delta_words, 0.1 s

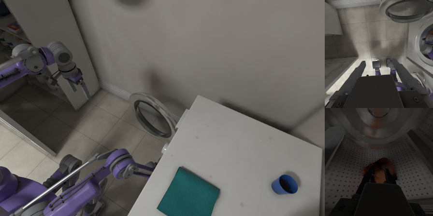R 203 1199 218, 64 59 -49, -61 0 -79, 35. L -372 696 558, 0 100 0, 87 0 -49, 80. Camera 1527, 3 82 57, 100 -3 0

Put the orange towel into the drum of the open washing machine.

R right 0 tipaway 0 open 13
